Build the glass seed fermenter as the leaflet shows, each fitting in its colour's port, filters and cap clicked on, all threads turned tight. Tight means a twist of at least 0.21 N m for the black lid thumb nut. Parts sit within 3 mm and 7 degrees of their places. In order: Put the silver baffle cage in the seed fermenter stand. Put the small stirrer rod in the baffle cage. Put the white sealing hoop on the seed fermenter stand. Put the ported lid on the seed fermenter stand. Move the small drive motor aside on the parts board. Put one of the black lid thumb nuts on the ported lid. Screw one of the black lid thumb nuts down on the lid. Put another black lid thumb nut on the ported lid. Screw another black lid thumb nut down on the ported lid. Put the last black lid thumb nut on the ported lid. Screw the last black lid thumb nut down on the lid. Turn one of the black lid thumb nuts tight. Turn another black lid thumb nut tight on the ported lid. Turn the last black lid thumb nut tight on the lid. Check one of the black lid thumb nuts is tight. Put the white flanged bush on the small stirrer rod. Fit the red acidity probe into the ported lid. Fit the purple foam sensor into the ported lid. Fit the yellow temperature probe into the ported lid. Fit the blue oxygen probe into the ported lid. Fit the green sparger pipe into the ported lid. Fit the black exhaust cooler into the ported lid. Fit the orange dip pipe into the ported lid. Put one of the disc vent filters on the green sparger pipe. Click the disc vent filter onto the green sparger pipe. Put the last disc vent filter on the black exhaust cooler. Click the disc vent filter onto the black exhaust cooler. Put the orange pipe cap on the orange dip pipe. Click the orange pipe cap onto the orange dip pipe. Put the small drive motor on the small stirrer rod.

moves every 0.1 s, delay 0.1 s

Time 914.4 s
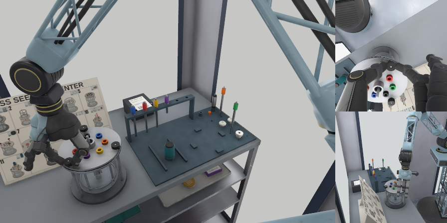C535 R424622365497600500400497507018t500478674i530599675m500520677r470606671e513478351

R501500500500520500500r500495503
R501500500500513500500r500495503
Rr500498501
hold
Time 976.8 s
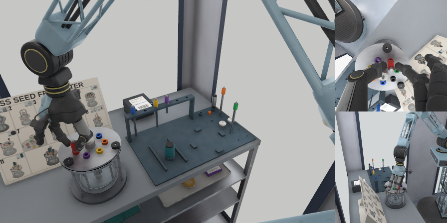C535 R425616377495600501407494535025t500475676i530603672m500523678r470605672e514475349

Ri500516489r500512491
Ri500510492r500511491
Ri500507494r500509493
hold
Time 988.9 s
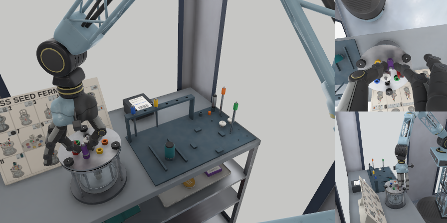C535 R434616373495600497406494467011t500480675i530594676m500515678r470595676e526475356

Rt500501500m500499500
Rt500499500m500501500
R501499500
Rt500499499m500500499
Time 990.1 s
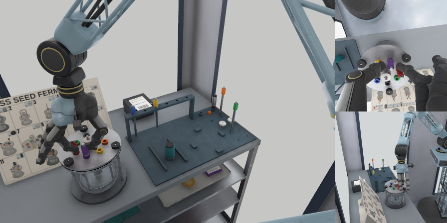C535 R434616373495600497406494467028t500473676i530613666m500524678r470613666e526475356

Ri500506495r500507494
hold
R500493500t500499500i500501499m500501500
R501477501i500503497
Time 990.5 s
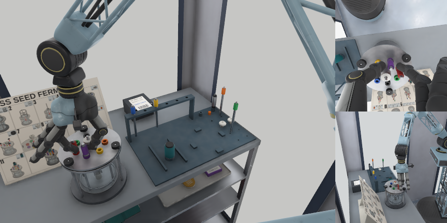C535 R434616373495600497406495467027t500474676i530622659m500524678r470621660e526475356

R505465506500502500500r500503497
R512462516500505500500t500499500m500501500r500503497
R520473528499510500500r500503497
R527486541499514500500r500503497e522496504
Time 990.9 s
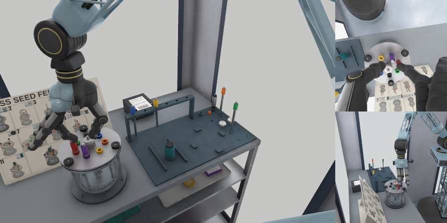C535 R437603377495600497404494472029t500473676i530622659m500525678r470618663e534469352

R532497548500517500500r500503497e520501508
R533501550500518499500e518502509
R533501549500518499500r500505496
R533501550501517500500
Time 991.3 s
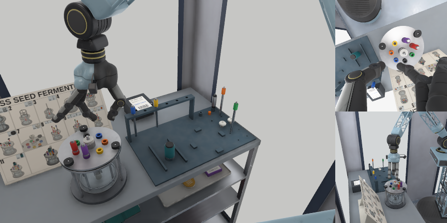C535 R448601393494600498400494492030t500472676i530622659m500525678r470616665e540469354

R534501550501517500500
R534500550501518500500r500505496
R534501550501518499500r500505496
R533501550501518499500
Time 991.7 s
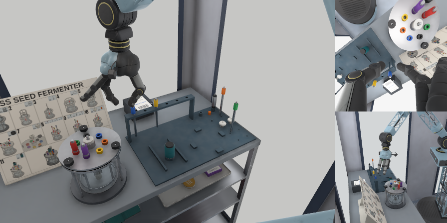C535 R463601417494600500402494520030t500472676i530622659m500525678r470622660e546472359

R533501549501517500500
R533500549501517500500
R533503549501517499500r500502498
R531506548501517499500
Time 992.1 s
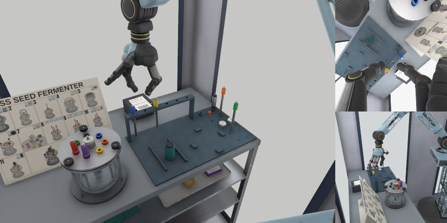C535 R475601434495600501409495541030t500472676i530622659m500525678r470623659e549475363

R525516539500514500500e506520518
R516528525500509500500r500503497e503521518
R506534511501504500500e498518515
R499528503
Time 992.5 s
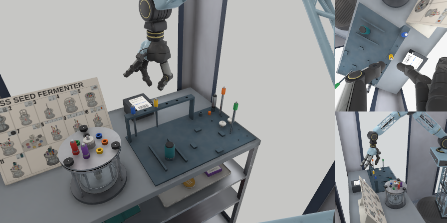C535 R485607450495600502418495558030t500472676i530622659m500525678r470623659e551483370

R498518500
R500512500
R500508500
R500504499
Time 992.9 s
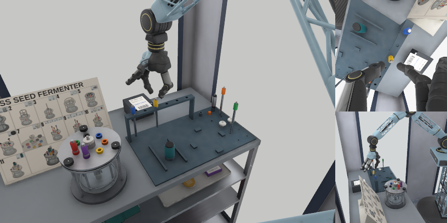C535 R485616452496600503419495558030t500472676i530622659m500525678r470623659e549487373

R500501499
hold
hold
R500500500
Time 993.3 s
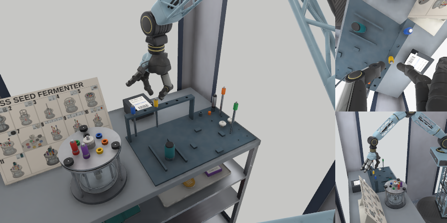C535 R485618451496600503419495558030t500472676i530622659m500525678r470623659e549487374

hold
hold
R500509500
R499517501
R499520501
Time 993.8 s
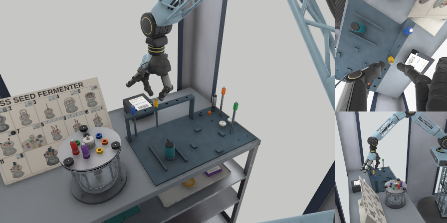C535 R485620451496600503419495558030t500472676i530622659m500525678r470623659e549487374

R499515501
R500509499
R500506499
R500504500
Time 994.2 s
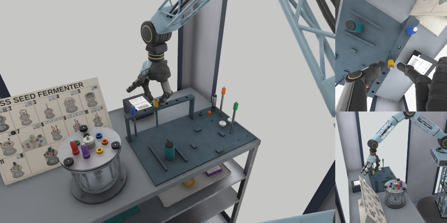C535 R484626452496600503419495558030t500472676i530622659m500525678r470623659e548491376

R500503500
hold
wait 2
Rt500503500i500502498m500497500r500502498
Rt500505500m500495500
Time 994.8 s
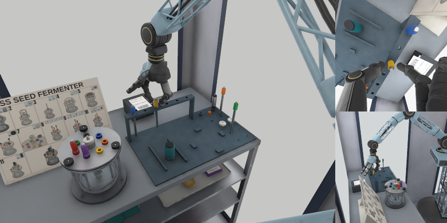C535 R484626452496600503419495558030t500472676i530622659m500525678r470623659e548491376

hold
Rt500505500i500503497m500495500
Rt500505500m500495500
Rt500505500m500495500
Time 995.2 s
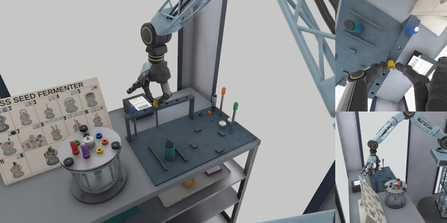C535 R484626452496600503419495558019t500477676i530621660m500520678r470622660e548491376

Rt500505500m500495500
Rt500502500m500496499
Rt500506497i500501499m500488495r500500499
Rt500511495i500497502m500480491r500496503
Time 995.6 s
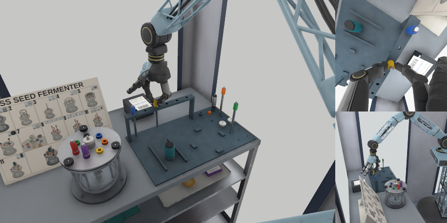C535 R484626452496600503419494558014t500480676i530621661m500517678r470621660e548491376

R500494500t500513494i500493505m500478490r500493505
R500483500t500514495i500493506r500494505
R500469500i500495503r500496503
R500459500i500498501r500498501
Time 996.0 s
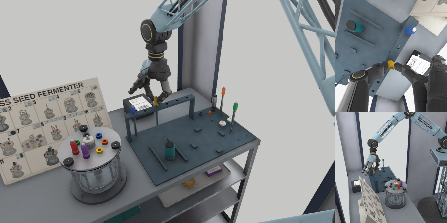C535 R484620452495600503419494558012t500481675i530610669m500516678r470611668e548488374

R500453500t500513495i500497502r500498501
R500452501i500493504r500498501
R497455495499502500500r500495503e504482485
R492462485499506500500i500496502r500494503e500480482
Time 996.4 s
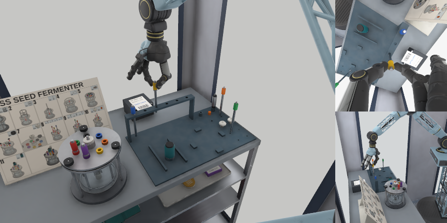C535 R484604452495600504419494558012t500481675i530606671m500516678r470608670e550482370

R484470472500510499500i500496502e493476477
R477479459500515499500i500496502r500496502
R472486451500518500500r500495503
R471488449499519500500i500496502r500494503
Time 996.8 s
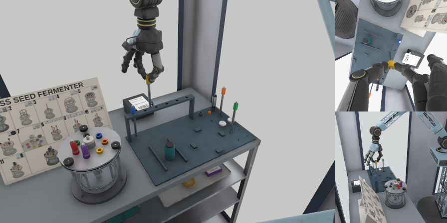C535 R477593439496600504430495571012t500481675i530600674m500516678r470602673e548472360

R472488450499518500500
R472487450499518500500
R472488450500519500500
R472487449500519500500i500498500r500498500
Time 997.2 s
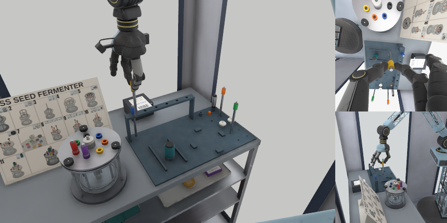C535 R466588418497600505451494587012t500481675i530598675m500516678r470596676e541463347

R472487449499518500500
R472487450499518500500
R472488450499518499500i500499501
R472488450500519499500
